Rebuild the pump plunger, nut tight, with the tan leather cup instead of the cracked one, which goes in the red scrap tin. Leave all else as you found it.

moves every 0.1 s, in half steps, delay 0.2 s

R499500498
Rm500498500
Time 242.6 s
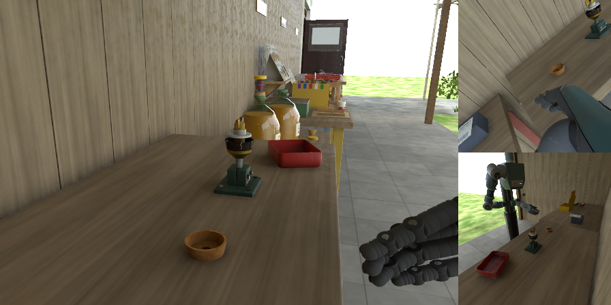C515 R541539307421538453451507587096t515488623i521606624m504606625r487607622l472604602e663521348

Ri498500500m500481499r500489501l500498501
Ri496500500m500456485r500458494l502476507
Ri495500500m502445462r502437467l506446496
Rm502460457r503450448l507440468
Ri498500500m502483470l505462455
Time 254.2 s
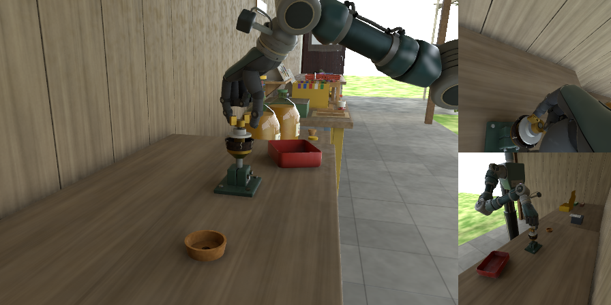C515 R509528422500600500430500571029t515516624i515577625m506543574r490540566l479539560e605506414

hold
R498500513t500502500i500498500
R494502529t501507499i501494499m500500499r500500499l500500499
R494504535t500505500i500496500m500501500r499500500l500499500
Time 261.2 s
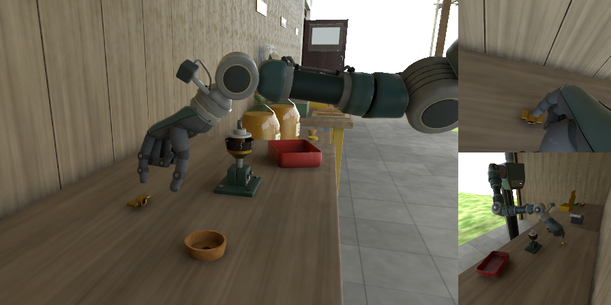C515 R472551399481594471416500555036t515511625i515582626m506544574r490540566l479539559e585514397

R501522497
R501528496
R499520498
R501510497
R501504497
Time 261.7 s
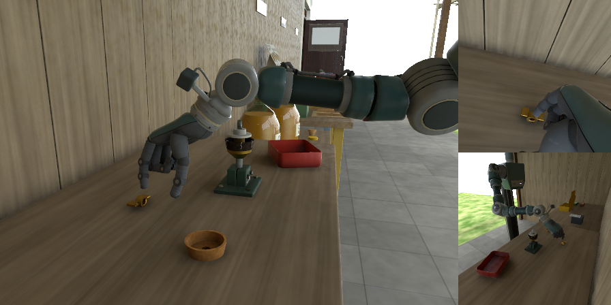C515 R472554399481594471416500555036t515511625i515582626m506544574r490540566l479539559e586514396

hold
hold
hold
hold
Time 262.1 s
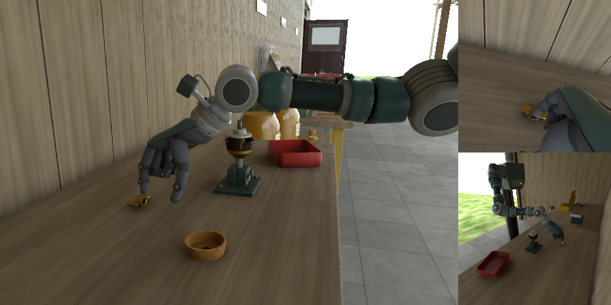C515 R472556399481594471416500555036t515511625i515582626m506544574r490540566l479539559e586515396

R501502497
R501504497
R501506497
R499504498
R501506497
R501504497
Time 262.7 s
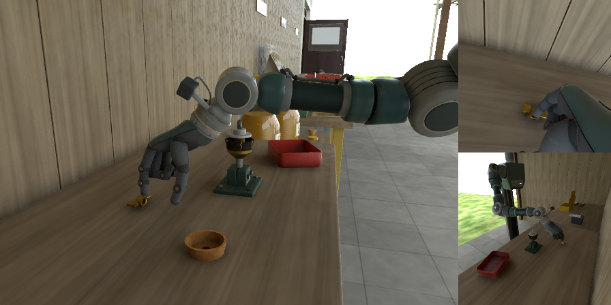C515 R472557399481594471416500555036t515511625i515582626m506544574r490540566l479539559e586515396

R501506497i500501500
R501498497
R501498497
hold
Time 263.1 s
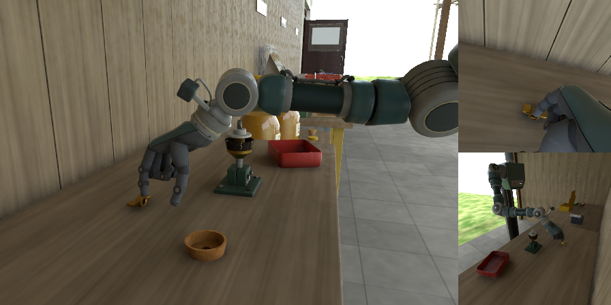C515 R472557399480594472416499555036t515511625i515581626m506544574r490540566l479539559e586515396

hold
hold
hold
R503502497
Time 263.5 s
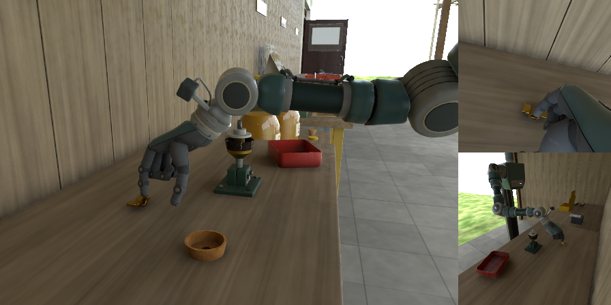C515 R472557399481594471416500555037t515511625i515582626m506544574r490540566l479539559e586515396

R505502494i499500499
R506502494
R507502496
R507502496
R507502496
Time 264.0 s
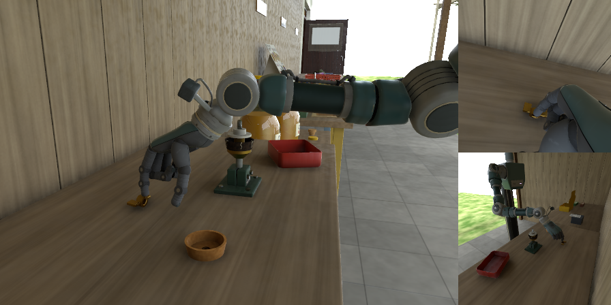C515 R473557398481594471416499555037t515511625i515582625m506544574r490540566l479539559e586515396

R506502494
R506500494i500500501
R506500494
R507500496i501500501
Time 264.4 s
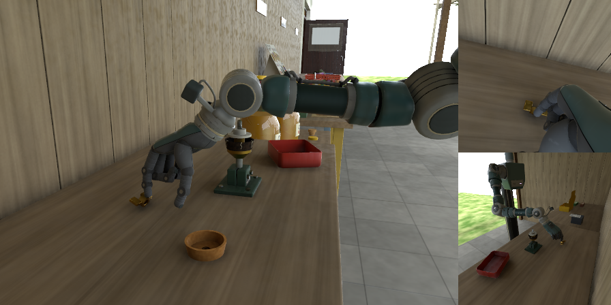C515 R474558398481594472416499555037t515511625i514582625m506544574r490540566l479539559e587516396

R507500496i501500500
R505500496
R505502494
R506502494
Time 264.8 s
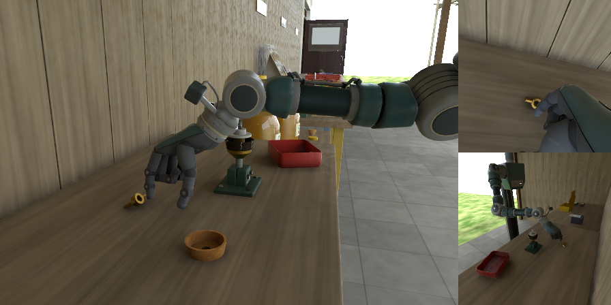C515 R475558397481594471416500555037t515511625i515582626m506544574r490540566l479539559e589516396

R507502496
R507502496
R507502496
R506502494
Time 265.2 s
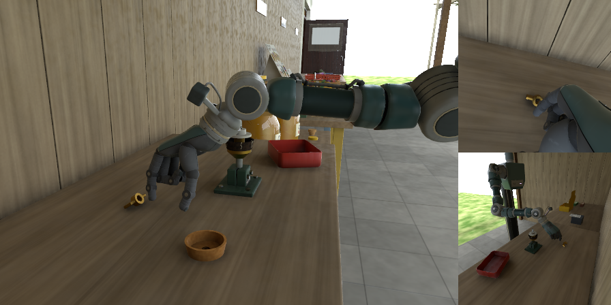C515 R476559397481594471416500555037t515511625i515582625m506544574r490540566l479539559e590517395

R509500495
R511494494
R509480495
R503466497
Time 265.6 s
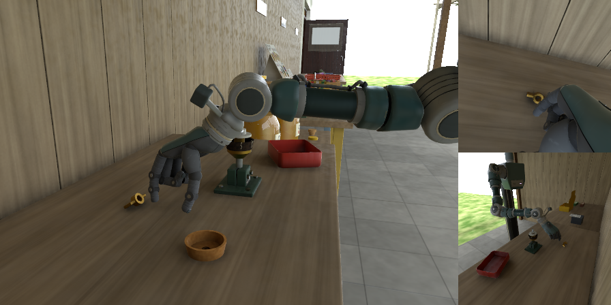C515 R478559396481594471416500555037t515511625i515582625m506544574r490540566l479539559e591517395

R493458504
R483460514
R480472517
R485486511
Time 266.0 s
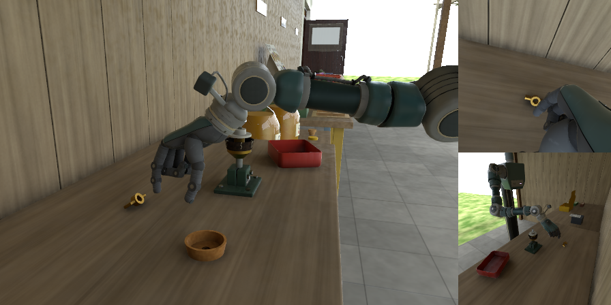C515 R478554396481594471416500555037t515511625i515582625m506544574r490540566l479539559e591517397

R493494504
hold
hold
hold
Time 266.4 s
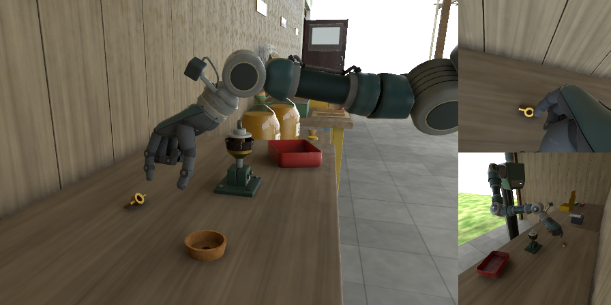C515 R475550399481594471416500555037t515511625i515582625m506544574r490540566l479539559e588514398

R489506499
R479512500
R471516501499500498500
R471518501
R479516500
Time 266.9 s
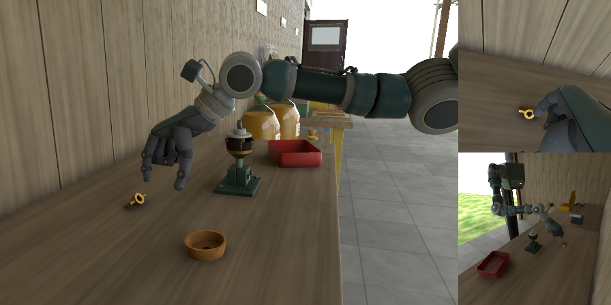C515 R473551400481594471416500555037t515511625i515582625m506544574r490540566l479539559e586514397

R491516499
hold
hold
hold
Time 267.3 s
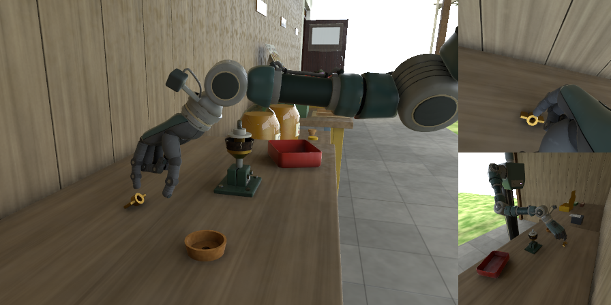C515 R469555400482594471416501555037t515511625i515582625m506544574r490540566l479539559e581513396

hold
R499500498
R499504498
R501504497
R501506497
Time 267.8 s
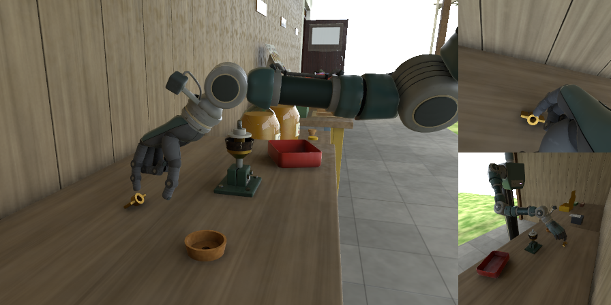C515 R469555400482594471416501555037t515511625i515582625m506544574r490540566l479539559e581513395

R501506497
R501506497
R501504497
R501506497
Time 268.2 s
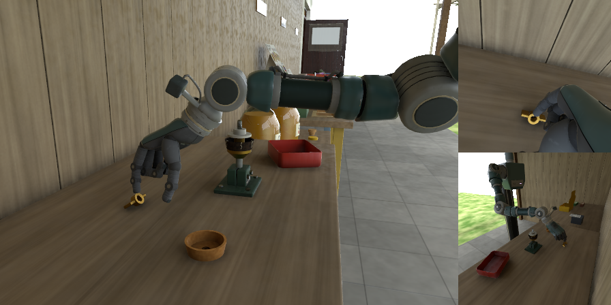C515 R469556400482594471416501555037t515511625i515582625m506544574r490540566l479539559e581513395

R501506497
R501498497
Ri499499500
hold
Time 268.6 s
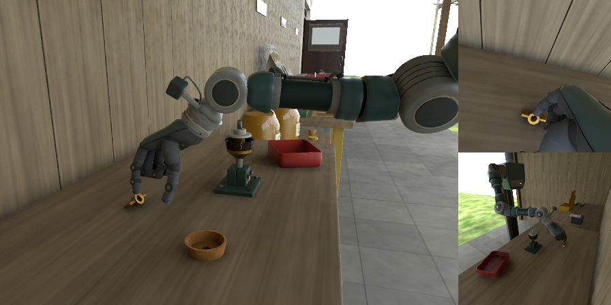C515 R468557400481594471416500555037t515511625i515583625m506544574r490540566l479539559e581513395

hold
hold
R501500497
hold
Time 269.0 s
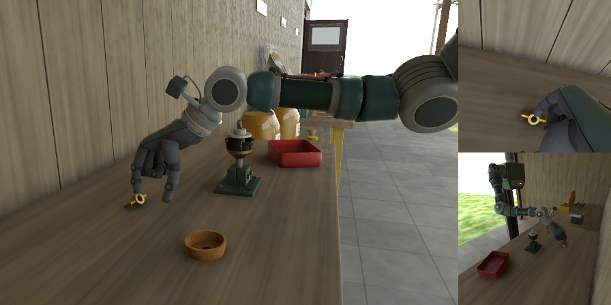C515 R469557400482594471416501555037t515511625i515582625m506544574r490540566l479539559e581513395

R505502496
R509504495
R513504494
R512504492i501500500
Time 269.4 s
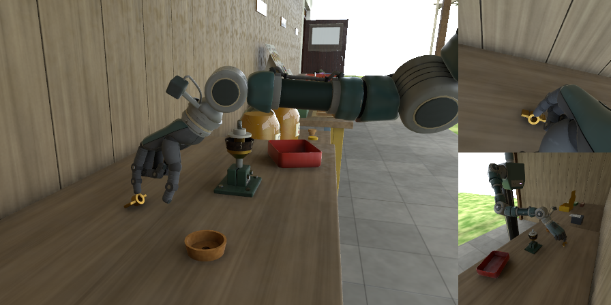C515 R469557400481594471416500555037t515511625i515582625m506544574r490540566l479539559e582513395

R510504493
R508506493
R510504493i500501500
R510504493
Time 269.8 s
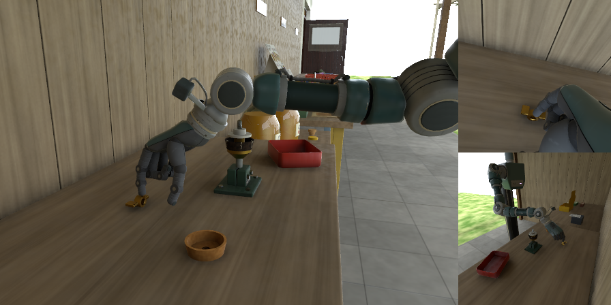C515 R471557400481594471416500555037t515511625i515582625m506544574r490540566l479539559e584514395

R512504492
R510504493
R512506492
R511506494i499498500
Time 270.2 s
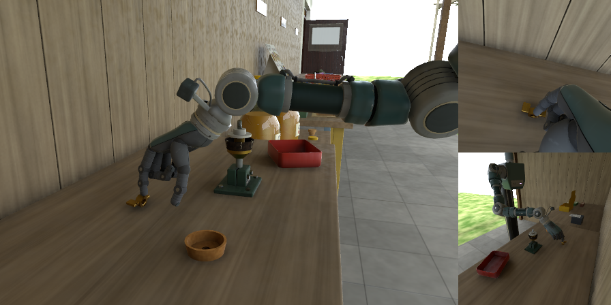C515 R473557399481594471416500555038t515511625i515584625m506544574r490540566l479539559e586515395

R511506494
R508504493
R508502493
R508502493i500502501
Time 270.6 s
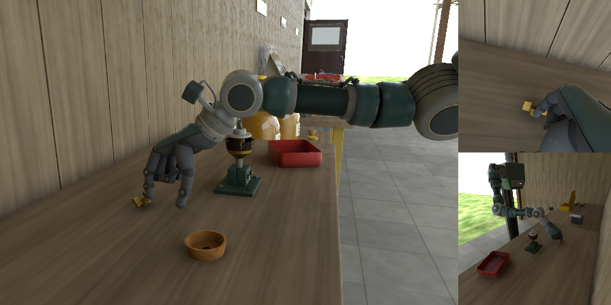C515 R475558398482594471416500555036t515511625i515581625m506544574r490540566l479539559e587516395

R509504495i500501500
R509504495
R511500494
R512494492
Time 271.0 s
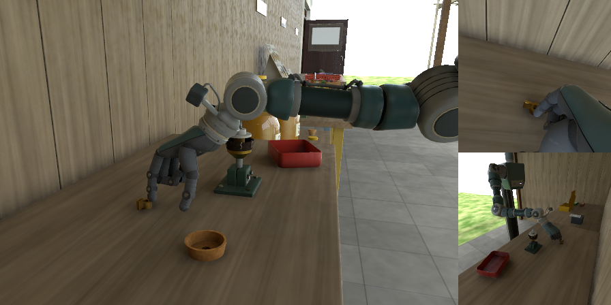C515 R476559397482594471416501555037t515511625i515582626m506544574r490540566l479539559e589517395

R511476494
R504460499
R488452508
R476456516
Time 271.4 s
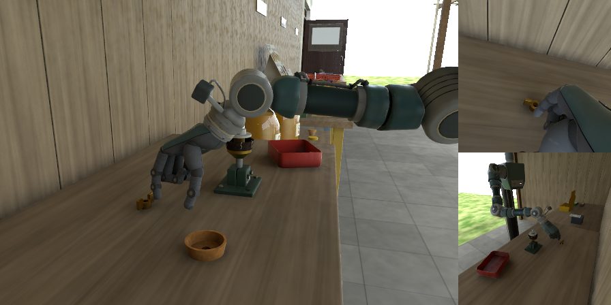C515 R478557397482594471416501555037t515511625i515582625m506544574r490540566l479539559e591518395

R472470517
R477484514
hold
R496498501
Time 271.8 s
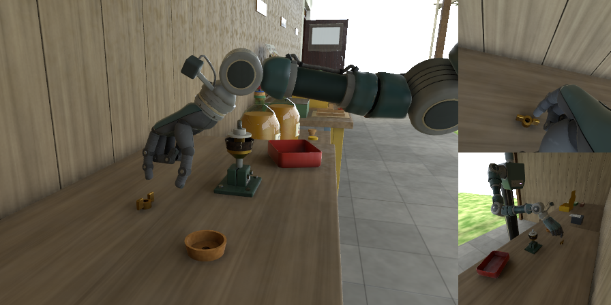C515 R474549400482594471416501555037t515511625i515582625m506544574r490540566l479539559e587514397

hold
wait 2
R506472500
R509446503502502499500t500502499i500497500
R518434511502514499500t500507499i500495500
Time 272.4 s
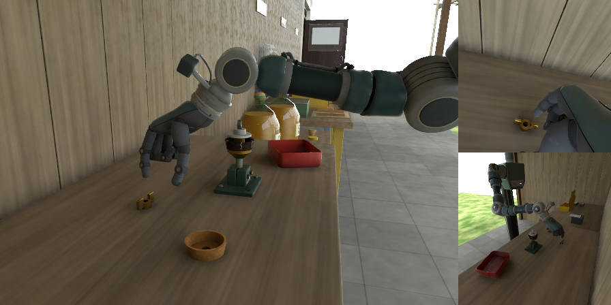C515 R473549401482594471416501555037t515511625i515582625m506544574r490540566l479539559e585513398

R526444517500526500500t500505500i500495500
R536450522500534500500t500504500i500495500
R539448525502538499500t500503500i500495500
R540450527501540497500t500504500e511498509
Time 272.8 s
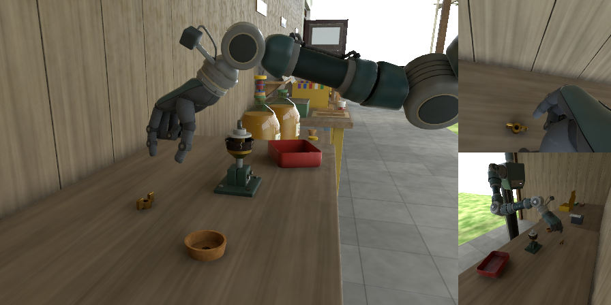C515 R476538403479594473421501562030t515516624i515578625m506544574r490540566l479539559e587513400

R541452529501540497500t500500501i500499500
R543456529501538497500t500504500i500495500r500500499
R544462528501538497500t500501500i500498500r500501500
R548468533502538499500t500505499i500496499r500501500
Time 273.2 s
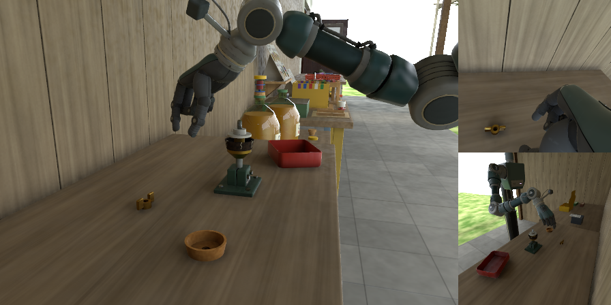C515 R484528410474594480441500581024t515519624i515574625m506544574r490540566l479539559e589513401

R552472538502540499500t500501500i500501500r500500501
R557482541501540497500i500501500
R559490540501538497500t500499500
R556498539501538497500t500499500
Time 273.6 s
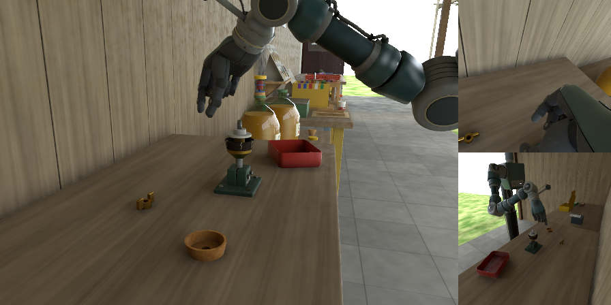C515 R493521417470595489465500594020t515523624i515571625m506544574r490541566l479539559e592514401

R551502536499536498500
R540510527499528498500e516504503
R529516520502518499500
R516526510502508499500
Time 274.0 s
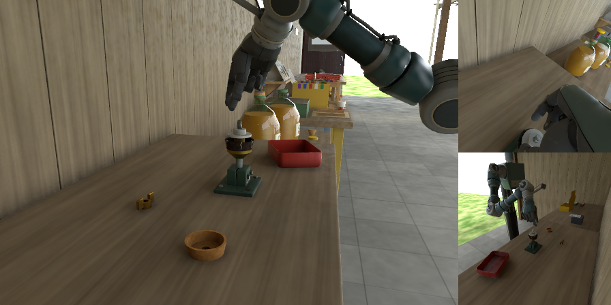C515 R504520426469595497491500600022t515522624i515572625m506544574r490540566l479539559e595515401

R507530502
R501520497
R501508496
hold
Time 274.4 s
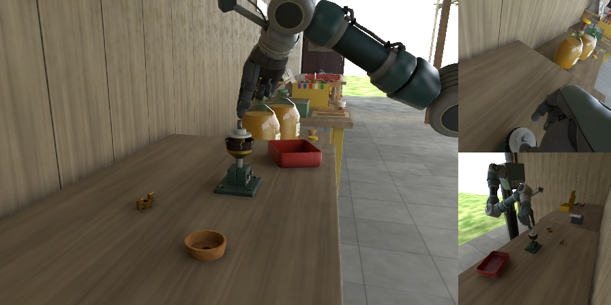C515 R508525429469595500499500600022t515521624i515572625m506544574r490540566l479539559e599516401

hold
hold
R501510497
R501522497
R501528496
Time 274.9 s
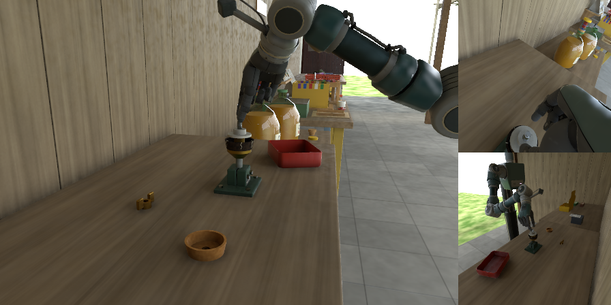C515 R508526429469595500499500600022t515521624i515572625m506544574r490540566l479539559e599517401

R501526496
R501522496
R501518497
R499510498
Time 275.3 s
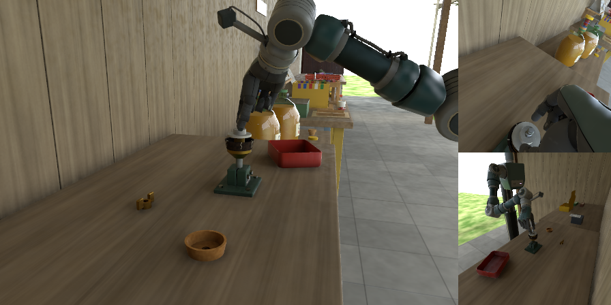C515 R508531429469595500499500600022t515521624i515572625m506544574r490540566l479539559e601518400

hold
hold
R501498497t500503500i500498500
Rt500508500i500493500
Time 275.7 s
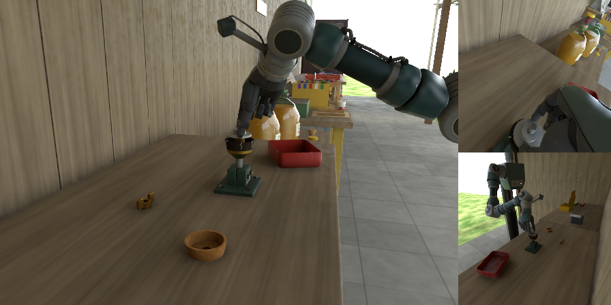C515 R508534429469595500499500600022t515521624i515572625m506544574r490540566l479539559e601519399

Rt500512500i500489500
Rt500512500i500489500
Rt500503499i500497499
Rt501509497i502491497m500500498r500500498l500500498
Rt501515495i502485495m500500497r500500497
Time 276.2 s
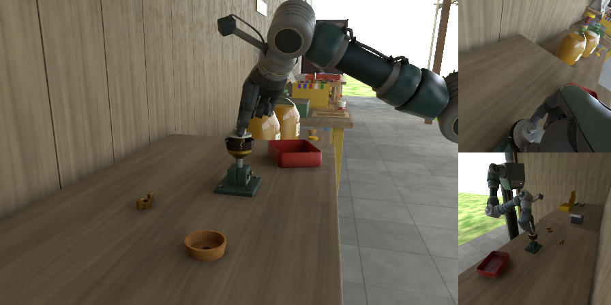C515 R508533429469595500499500600015t515526626i515569627m506544574r490540566l479539559e601519399

Rt501517495i502484495r500500497l501500497
Rm500500497r500500497
Rm500500497r500500497l501501497
Rm500500497r500500497
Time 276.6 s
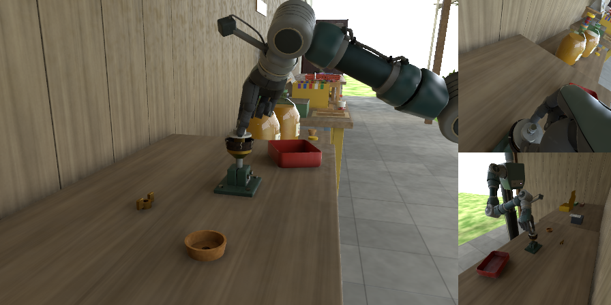C515 R508534429469595500499500600016t515525625i515569626m506544571r490540563l479539557e601519399

Rm500500497r500500497l500500498
Rm500500497r500500497l500500498
hold
R501490497m500500497r500501498l500501498
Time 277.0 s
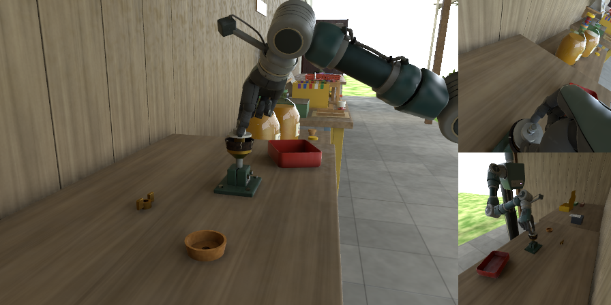C515 R508534429469595500499500600016t515525625i515569626m506544567r490540560l479540554e601519399

R501470497
R499448498e484484516
R501436497m500501499r499501499l500501499e479480519
R495436491e473482515
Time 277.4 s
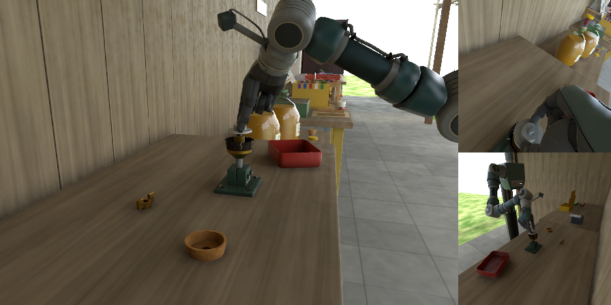C515 R508530429469595500499500600016t515525625i515569626m506544564r490541557l479541552e601518399

R486444477500498500500
R469464455500494500500r500501499
R452488433500492500500
R444516421500488500500
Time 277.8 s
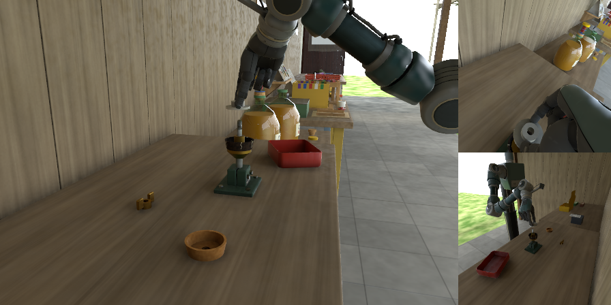C515 R507518426469595500498500600016t515525625i515569626m506545563r490542557l478541551e595515402

R444538423500486500500
R457564436500486500500e493516471
R469586453501486502500e512518477
R480598469501486502500
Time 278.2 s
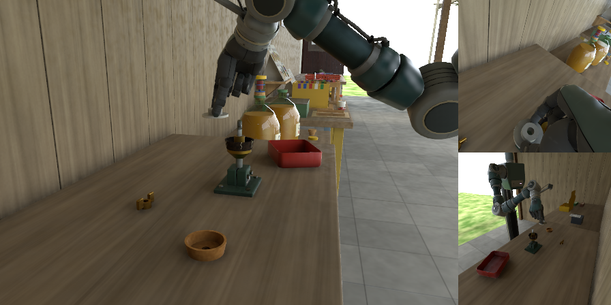C515 R495523412470595497490500599016t515525625i515569626m506545563r490542556l478541551e587516396

R484602476501486502500
R490600480500488500500
R493592483500492500500
R495578491500496500500
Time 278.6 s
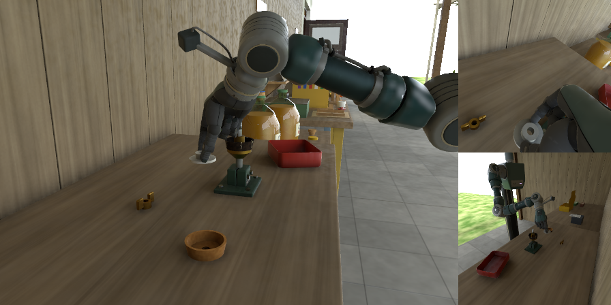C515 R491543406470595494481500598016t515525625i515569626m506545563r490542556l478541551e590520391

R498564494501498502500e511506494
R501550496e508504498
R502532499
R501518497
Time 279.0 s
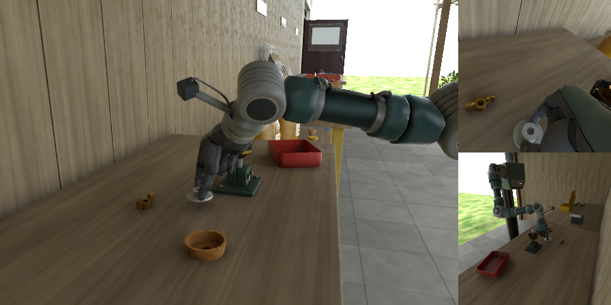C515 R490558404470595493478500598016t515525625i515569626m506545563r490542556l478541551e593522388

hold
hold
hold
Rt501516496r500501500
Rt501511497i502488497m500499502r500500501l500499501
